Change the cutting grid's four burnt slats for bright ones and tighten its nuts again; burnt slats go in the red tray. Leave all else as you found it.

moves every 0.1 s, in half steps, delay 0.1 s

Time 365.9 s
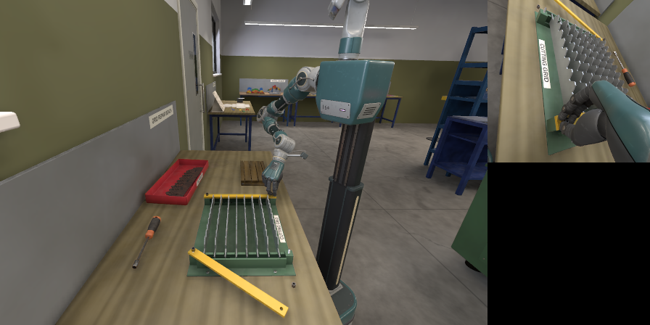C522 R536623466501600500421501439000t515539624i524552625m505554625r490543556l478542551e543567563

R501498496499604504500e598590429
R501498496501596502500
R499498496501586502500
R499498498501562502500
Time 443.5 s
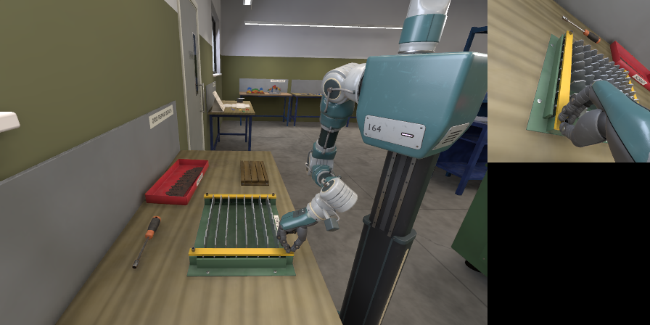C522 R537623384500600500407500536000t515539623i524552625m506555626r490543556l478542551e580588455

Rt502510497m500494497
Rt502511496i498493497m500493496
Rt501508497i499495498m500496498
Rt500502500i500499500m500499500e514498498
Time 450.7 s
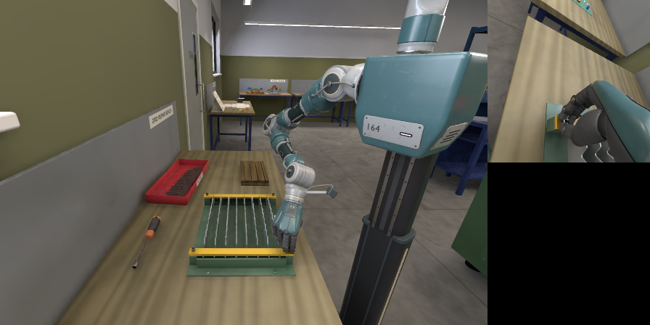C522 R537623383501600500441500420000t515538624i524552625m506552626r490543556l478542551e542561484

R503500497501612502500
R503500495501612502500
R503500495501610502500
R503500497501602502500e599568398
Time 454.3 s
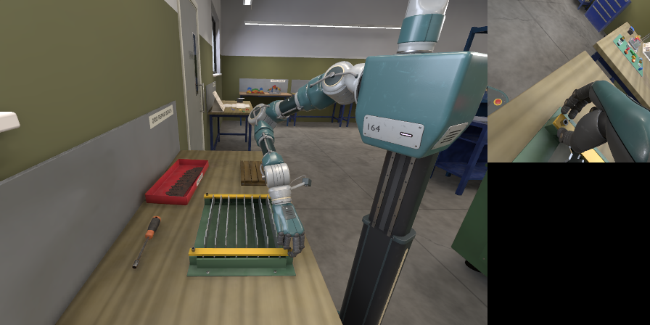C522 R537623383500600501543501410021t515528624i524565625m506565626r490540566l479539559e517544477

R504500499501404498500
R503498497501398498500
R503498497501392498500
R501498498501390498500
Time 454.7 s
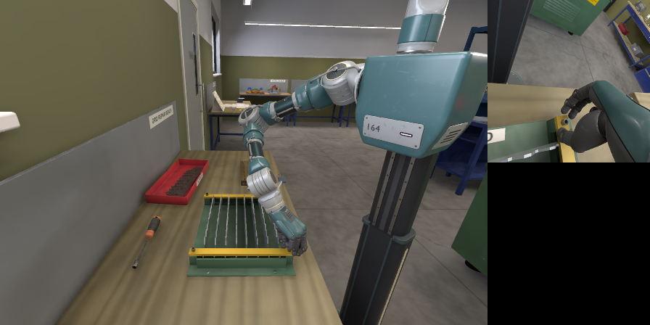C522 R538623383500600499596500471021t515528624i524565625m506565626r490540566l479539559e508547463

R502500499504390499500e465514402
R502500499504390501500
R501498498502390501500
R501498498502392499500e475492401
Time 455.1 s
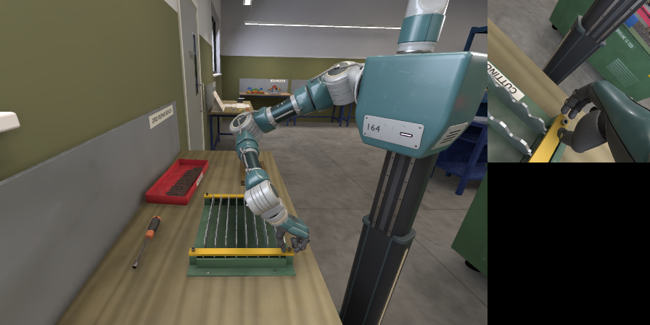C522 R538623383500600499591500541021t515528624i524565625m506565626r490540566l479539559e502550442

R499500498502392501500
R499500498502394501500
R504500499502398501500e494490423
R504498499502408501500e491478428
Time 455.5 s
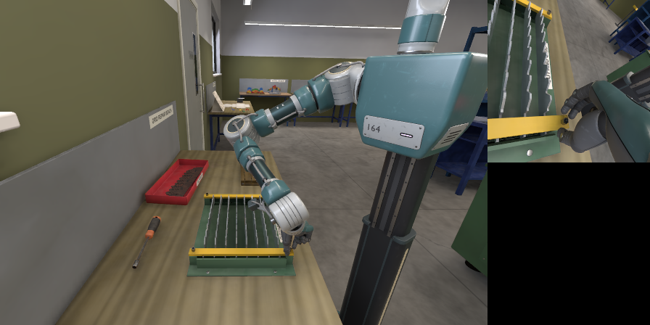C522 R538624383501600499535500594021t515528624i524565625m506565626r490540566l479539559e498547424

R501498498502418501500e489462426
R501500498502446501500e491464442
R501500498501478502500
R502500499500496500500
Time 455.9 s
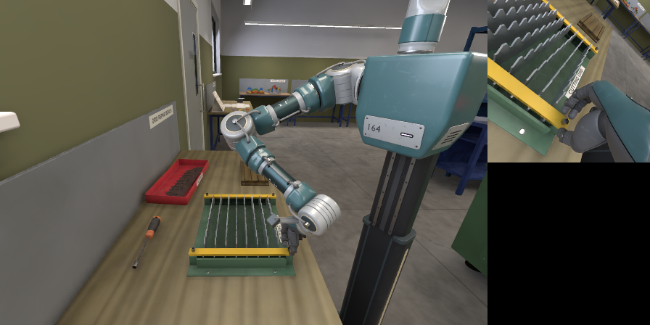C522 R538624383500600500485500599021t515528624i524565625m506565625r490540566l479539559e497541412

hold
Rm500499500
R504500499500490500500t500504500i500496500m500495500
R504500499500474500500
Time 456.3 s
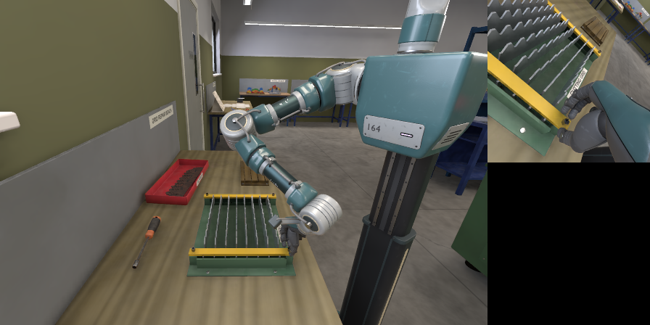C522 R538624383500600500484500599021t515529624i524565625m506564626r490540566l479539559e497541412

R504500499500464500500t500504500i500495500m500495500
R504500499502462499500t500504500i500495500m500500499
R502500499502474499500i500495500
R502500499501490502500t500504500i500495500
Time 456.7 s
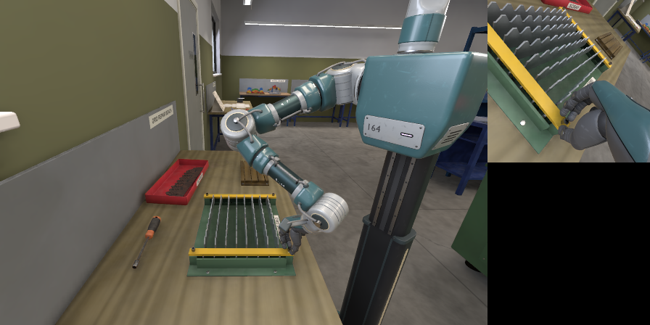C522 R538624383501600500460500591011t515534624i524559625m506561625r490540566l479539559e497540408

Rt500504500i500495500
R504500501500504500500t500504500i500495500
R502500501500530500500t500501499i499499499
R502500499498562501500t501506498i499498499m500497499r500500499l500500499
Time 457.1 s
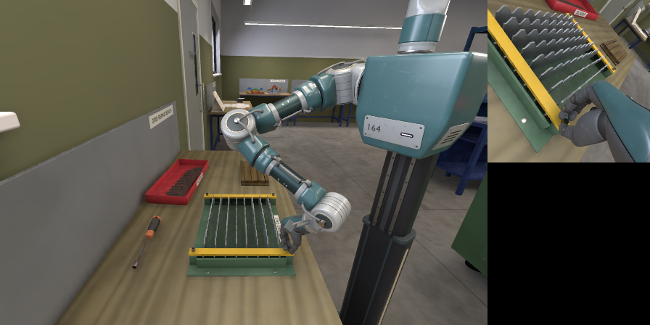C522 R538624383500600500461500592005t515537625i524553626m506562625r490540566l479539559e497541409

R502500501498586501500t501510496i498496498m500495498r500500497l501500497
R502500501498600501500
R502500501498608501500t502510496r500500497l501501497
R505500503498610501500t502511496i499495498m500498499r500500497e499506582
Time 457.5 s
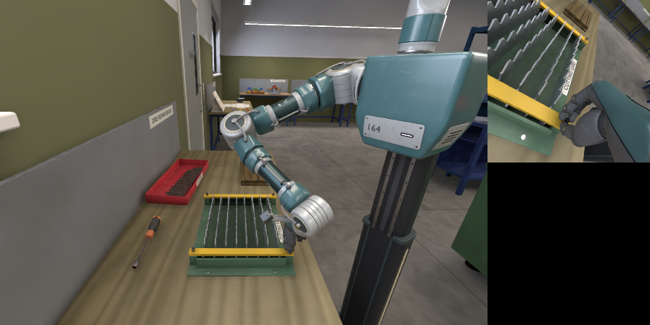C522 R537624383500600500526500597001t514539623i523553625m506558623r490540563l479539557e497544423

R507500502498610501500l500500498
R506500500498610499500r500500497l500500498
R506500500498608499500l500501498
R506500500498608501500e519492601
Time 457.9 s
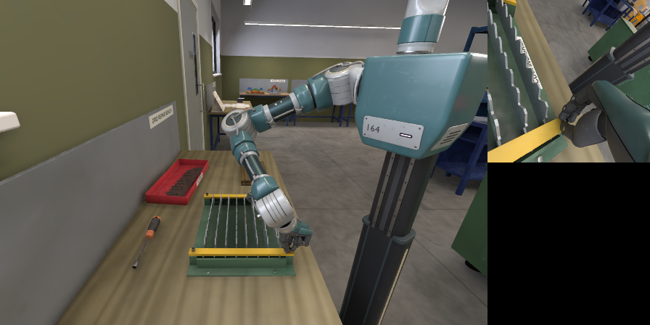C522 R537624383500600500588500547001t514539623i523552624m506558623r490540560l479540554e499545443

R508500498498610501500r500501498l500501498
R508500498496610501500
R507500496496610501500
R505500496496610501500m500498500r500501499l500501499
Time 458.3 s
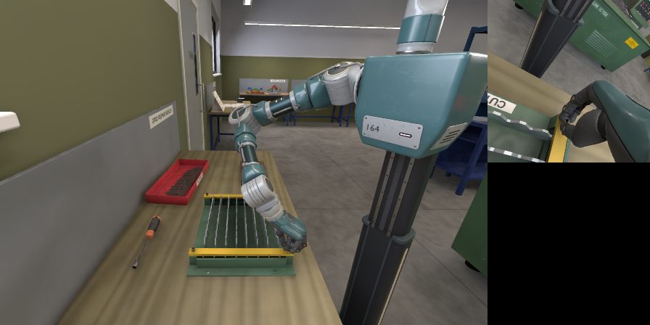C522 R537624384500600501595500468001t514539623i523551624m506558623r490541557l478541552e505542464

R505498494496602501500
R506498492496592501500
R504498493499584502500t503512496m500496498r500501499e549510554
R504498493499580502500
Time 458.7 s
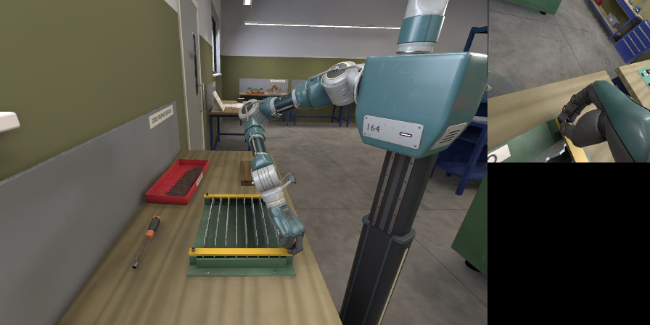C522 R538623384501600501542501409000t514539623i523551624m506557624r490542556l478542551e515542477

R504500493499578502500
R504500493497580503500
R502500493497588503500
R500498494499600502500i500499500m500498500
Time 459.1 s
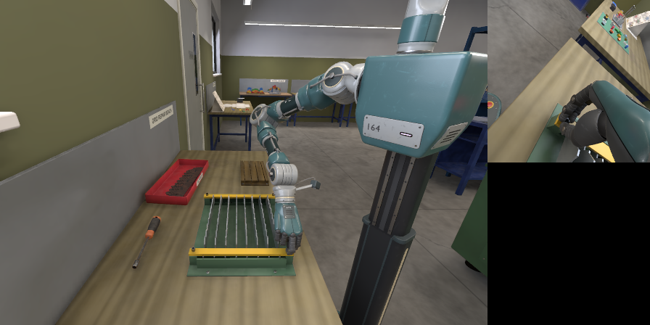C522 R538623383501600501490501401000t514538623i523550624m506557623r490543556l478542551e528550484

R500498494499606504500
R500498494499604504500
R498498494499598504500t503513496i499498499m500496498
R496498495499588504500t501512496m500494497
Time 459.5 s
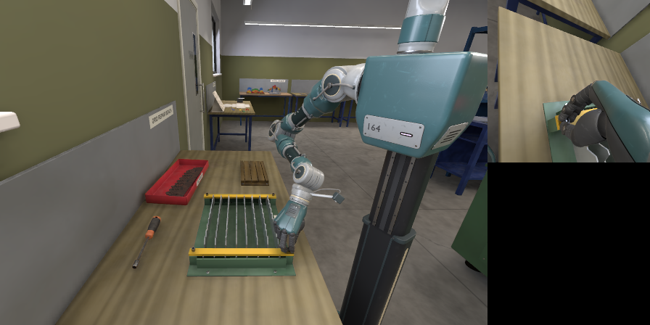C522 R537623383501600500424501435000t515540623i523550624m506559625r490543556l478542551e550568481

R497498497501564504500e563554458
R498500499501530502500
R496500499501508502500
hold
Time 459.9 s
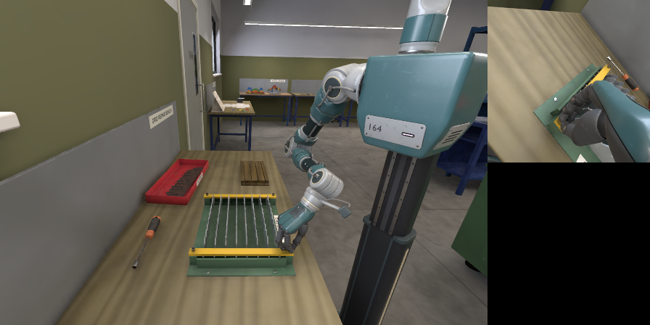C522 R537623383500600499405500468000t514540623i523549624m506559624r490543556l478542551e558575475

R498498499502500501500
Rt503512496i500500501m499492496
hold
R499500498500500500500
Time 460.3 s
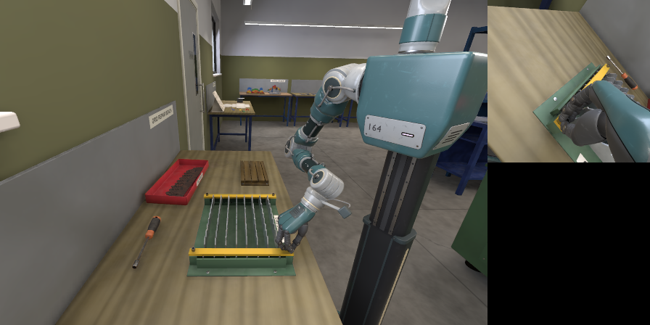C522 R537623383500600500405500468000t514540623i523550624m506559624r490543556l478542551e558576475

hold
hold
hold
R498500499t501507498m500496498
R495500497t500501500m500499500
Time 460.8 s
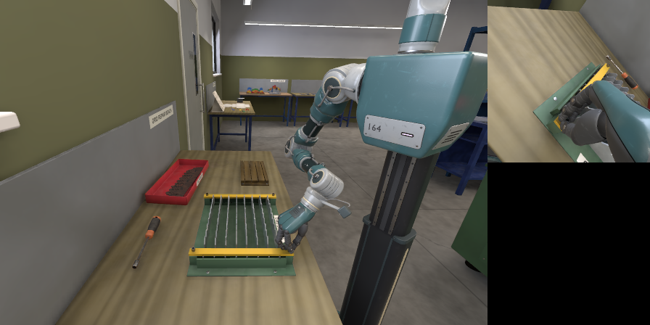C522 R537623383501600499405501468000t515540623i523550625m506559624r490543556l478542551e558576475

Rt500499500i500501500m500501500
Rt500499499i500502500m500502500
Rt501499499i500504500m500503500
R498496501t501499500i500505501m500503500
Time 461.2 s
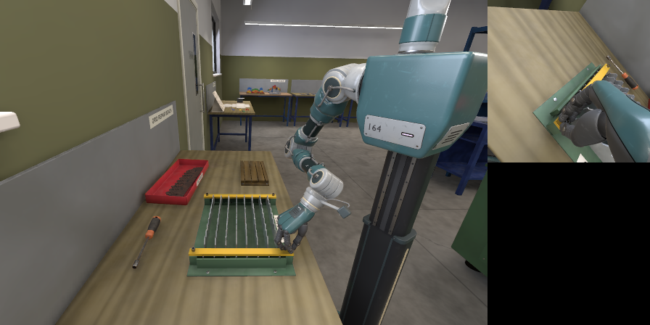C522 R537623383501600500405500468005t514537623i523553625m506561624r490543556l478542551e558576475

R498478501t501493500i500512500m500507500r500499502l500499502
R498460499501494502500t500492501i501514500m500505501r500499504
R482454497502470501500i500511500r500497505l501498505
R463458496502442499500i500504501m501499501r500499506l501499503
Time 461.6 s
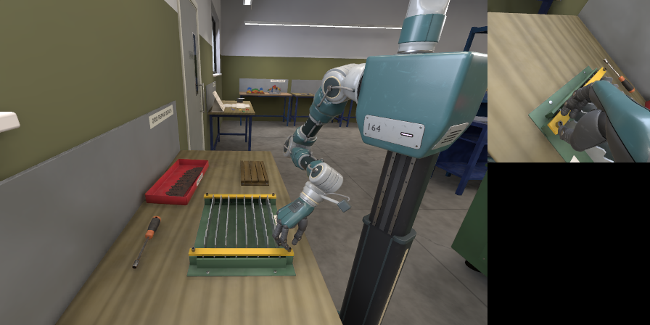C522 R535616383500600500408500460022t515529624i524566625m506567625r490541560l478541554e554573477

R451474498501424498500t500499500i500499500
R448492499499416498500i500498500r500501503l501499503e391386547
R448500499499414498500m500499500r500500502
R448500499499416498500r500500502
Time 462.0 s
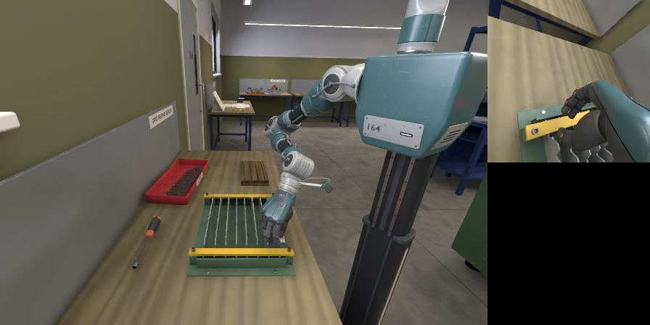C522 R524614383500600501448501415021t515529624i524565625m507565625r490541565l479539558e532552485

R449498498499424498500l500500502
R451498498499434498500
R451500498499438498500
R451500498498438501500
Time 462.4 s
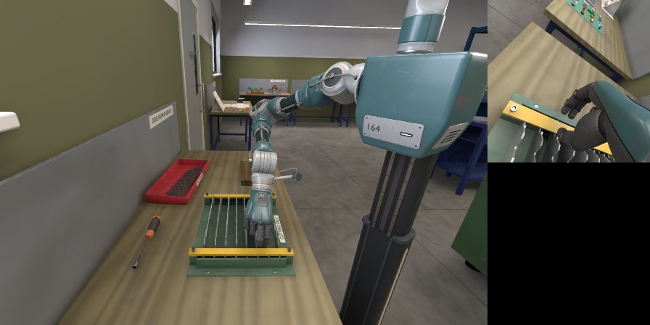C522 R512614383500600501504501400021t515529624i523565625m506565625r490541566l479539560e520540483

R452498500498440501500
R449498498499436498500
R441500497501428498500e461512447
R429500494500420500500e456520430
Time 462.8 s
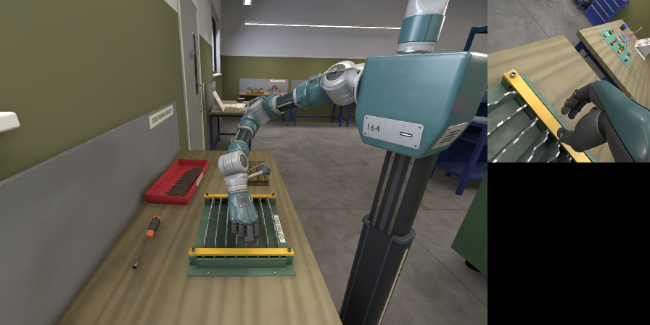C522 R499614383500600501552501415021t515529624i523565625m506565625r490541566l479539560e512539475

R417498493500416500500e453524412
R405498495499416498500e450520394
R393498496502418499500
R393500496502426501500
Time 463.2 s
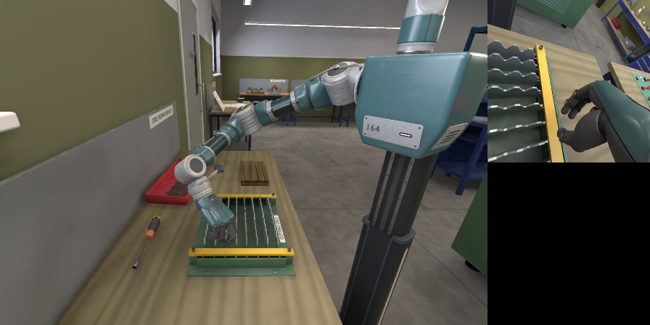C522 R480615382500600500589500454021t515529624i523565625m506565625r490541566l479539560e501543453

R405500497502440501500e464488373
R429506500502458501500e476484392
R461518501501476502500
R488524503
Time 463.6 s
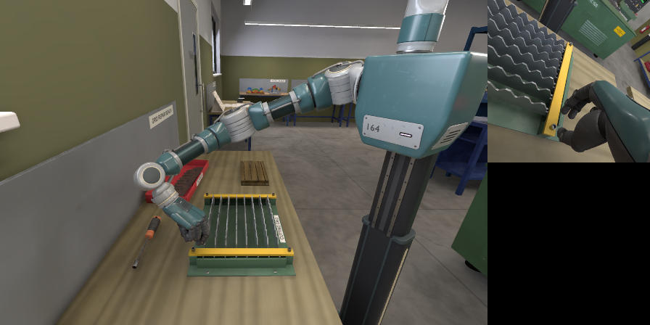C522 R464617381501600499599499485021t515529624i523565625m506565625r490541566l479539560e496541431

R501516504503498503500
hold
hold
R503500497500500500500
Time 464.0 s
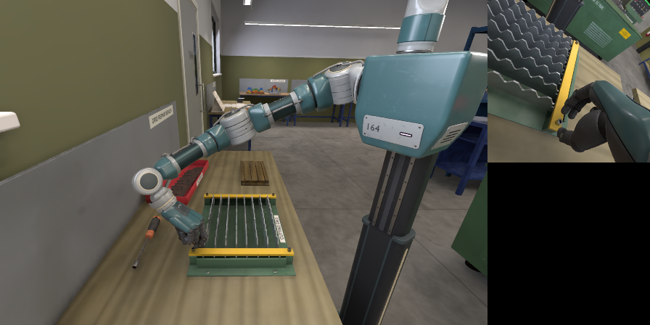C522 R464619381500600500599500486021t515529624i523565625m506565625r490541566l479539560e496542430

hold
hold
hold
R502498501
R504496501
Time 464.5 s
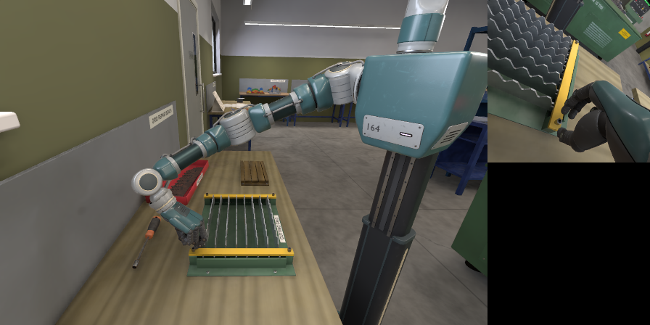C522 R464619381500600500599500486021t515529624i523565625m506565625r490541566l479539560e496542429

R504496501
R504498501
hold
hold
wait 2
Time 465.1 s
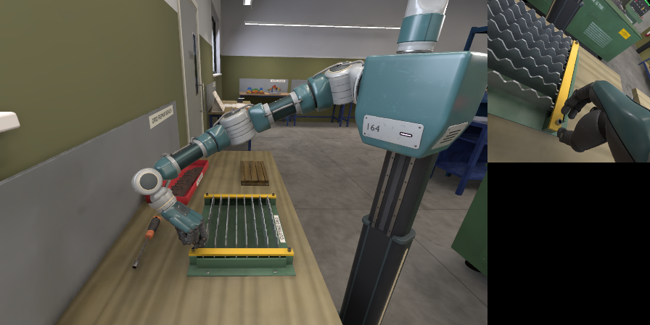C522 R464619381500600500599500486021t515529624i523565625m506565625r490541566l479539560e496542430

Re507516494
Re510524493
R506498498e512524492
R506498498e510520491
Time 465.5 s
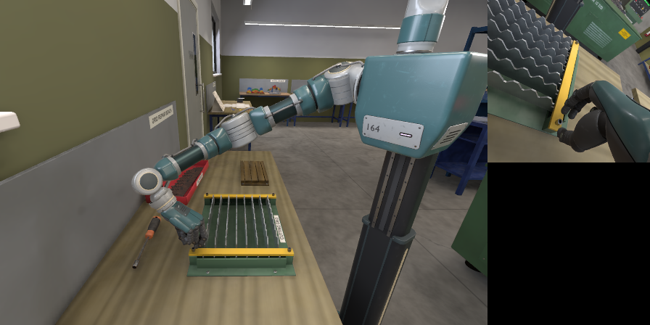C522 R464619381500600500599500486021t515529624i523565625m506565625r490541566l479539560e498546430

Re506512492
hold
hold
R506512500500506500500
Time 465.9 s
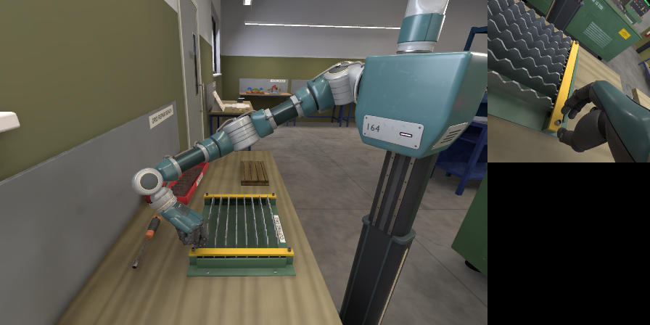C522 R464619381500600500599500486021t515529624i523565625m506565625r490541566l479539560e499548429

R508522500500512500500
R506524500
R504518501
R504512501501502502500
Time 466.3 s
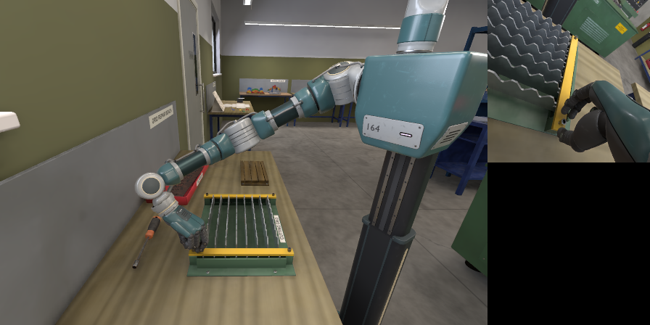C522 R464624382500600500598500480021t515529624i523565625m506565625r490541566l479539560e500550429

hold
R504498499500500500500
hold
hold
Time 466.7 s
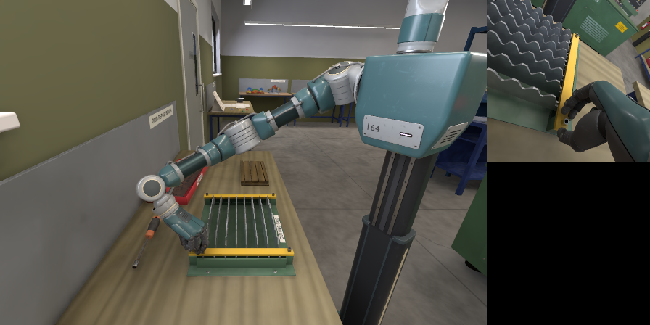C522 R464624381500600500598500480021t515529624i523565625m506565625r490541566l479539560e500550428

Rt500503500i500498500m500497500
Rt500505500i500496500m500495500
R504498501500502500500i500496500m500495500
Rt500505500i500495500m500495500
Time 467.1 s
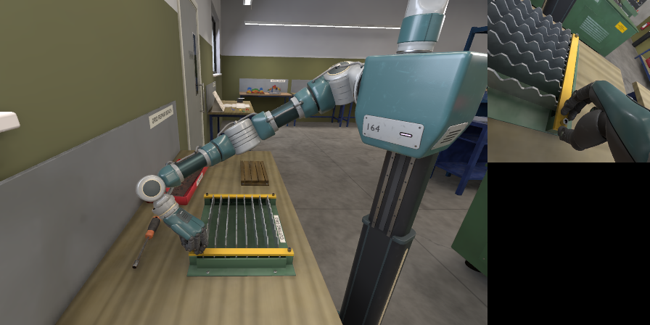C522 R465624382500600500598500479012t515533624i523561625m506560625r490541566l479539560e500550429

Rt500504500i500495500m500495500
R504498499501502502500t500504500i500495500m500495500
R504498499501504502500t500501500i500495500m500494500
R504498499500510500500t500499500i500495500m500494500
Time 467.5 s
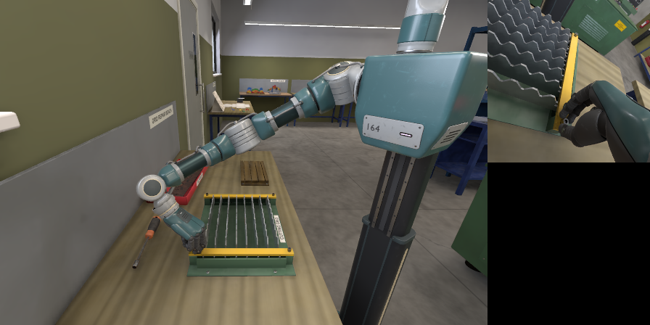C522 R465624381500600500597500478004t515535625i524556626m506555626r490541566l479539560e500550429

R504500499498538501500t500502500m500499500
R502500501498570501500t501508498i499498499m500498498r500500499l500500499
R502500501498592501500t501514496i499497498m499497498r500500497l500500497
R502500501498604501500t503517494i498494497m499494496
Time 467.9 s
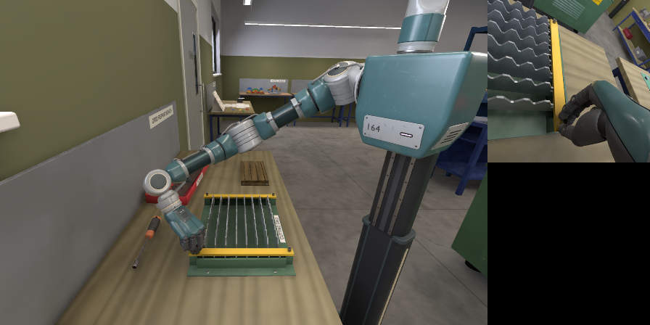C522 R464624382500600500571500430001t514537624i524554625m506553625r490541564l479539558e504554442

R504500501499610502500t503515494r500500497l501500497e540512605
R504498499499608502500t502514495i498493497m500493496r500500497
R504498499498600501500m500493497l501501498
R503498497498592501500r500500497l500500498
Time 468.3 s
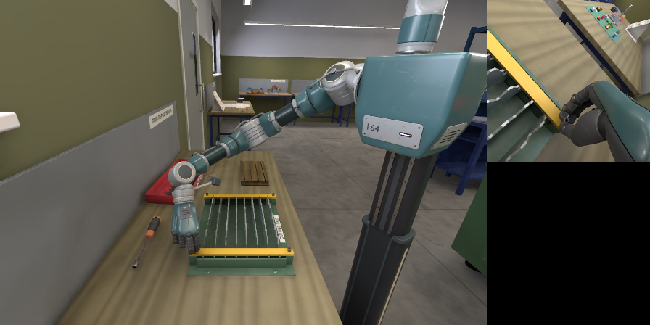C522 R464624382500600501511501401000t515539624i523554625m506553625r491540561l479539555e513555462

R503498497499582502500
R503498497499576502500r499500497l500500498
R505498496498574501500e534526517
R505498496498576501500e547550503
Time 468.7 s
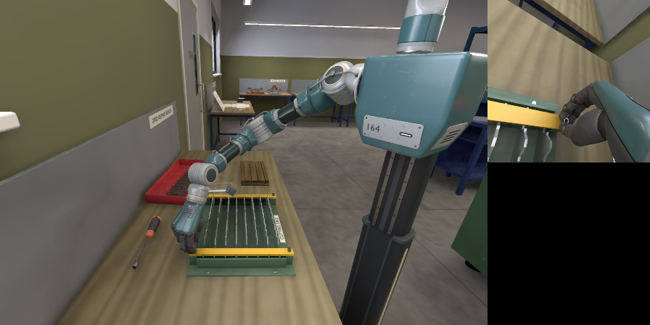C522 R464624382500600500454501411000t515538624i523554625m506552625r490540558l479540553e519556469

R505498496500586500500r500501498l500501499
R505498494501598502500
R505498494499606502500
R503498495499608502500r500502499l500501499
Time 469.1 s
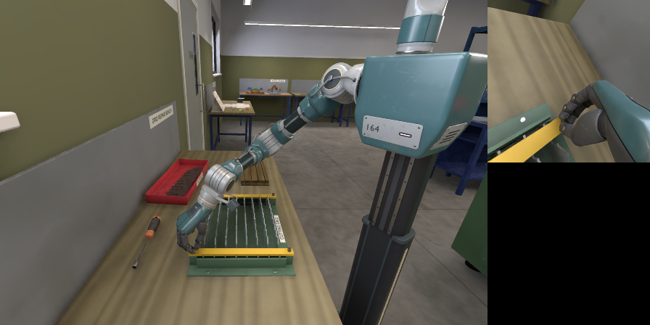C522 R464624382500600499404500472000t515538624i523554625m506552625r490541556l478541552e530571463

R503498495501608502500
R501498498500610500500
R501498498500610500500
R501498498502608501500e501520377
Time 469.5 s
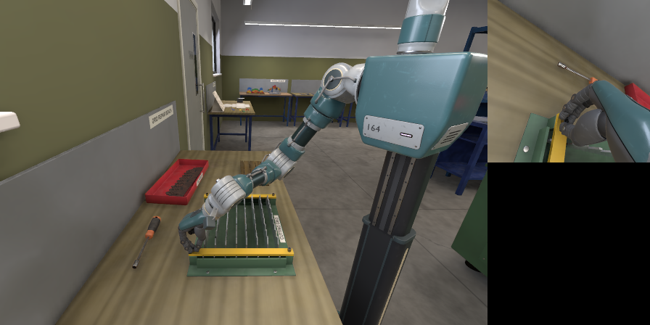C522 R464624382500600499409500541000t514538624i523554625m506552625r490543556l478541551e536583439

R501498498502600499500
R501498498500588500500e481490408
R503498497500560500500
R504498499502528499500
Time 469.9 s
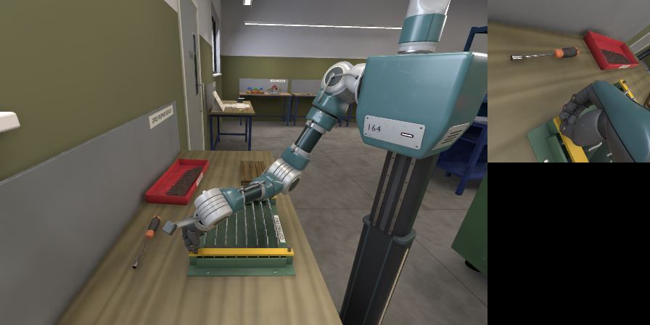C522 R464625382499600499450500586000t514538624i523553625m506552625r490543556l478541551e534583421

hold
hold
R502496499t501510497i499495499m500496498
R501496498500498500500t500503499i500499499m500499499
R500494500t500499500i500501500m500501500
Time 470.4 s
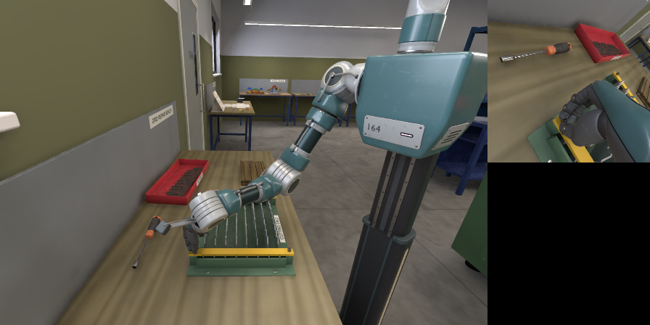C522 R464624382500600500453500588001t515538624i523554625m506553625r490543556l478541551e534582420

R500494500500498500500t500499500m500501500
R502496499500496500500t500499500i500502500m500502500
R502498499500490500500t500499500i500503500m500502500
R502500499500462500500t500495499i500507500m500508499r500499502l500499501
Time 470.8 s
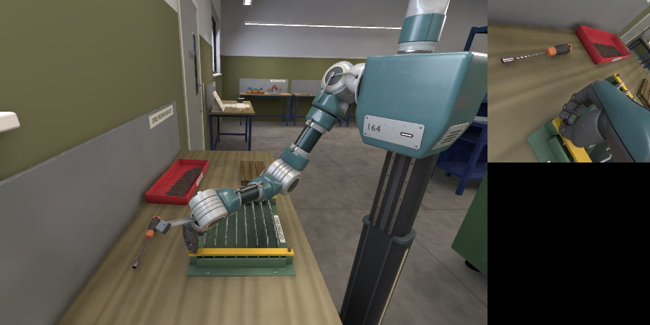C522 R464624383500600500450500587005t514535625i524556625m506555626r490543556l478541551e534583421

R502500499500434500500t501491499i500508500m500512499r500499504l500499503
R506500500501414498500t501494500e500496598
R506498500501402498500t500498500m500504500r500499506l501499505
R504500499500398500500m500499501
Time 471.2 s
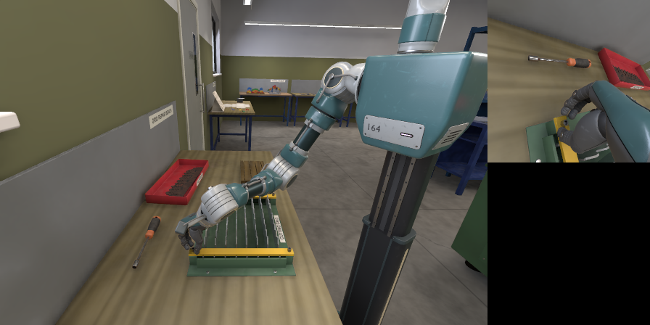C522 R464624382500600501414500551022t515528624i524564625m506566625r490542560l478540554e534582440

R504500499500398500500t500501500i500501500r500499505l500500503
R506500498499398498500r500500502l500500502e475446605
R504498499499398498500r500500502
R502498499499398498500l501500501
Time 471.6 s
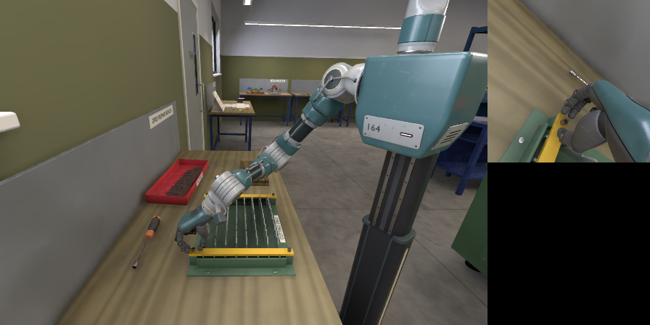C522 R464624382500600501405500467021t515529624i524565625m506565626r490541565l478540558e530572461

R502498499499400498500l501500501
R502498499498410499500
R501496502498420499500
R501498502499426498500
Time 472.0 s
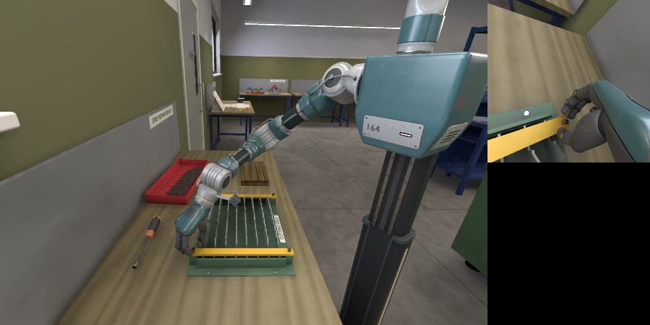C522 R465624381500600501442501419021t515529624i524565625m506565626r490541566l479539559e520557470

R500498500499426498500
R499498498499422498500
R501498498500416500500
R503498497500408500500
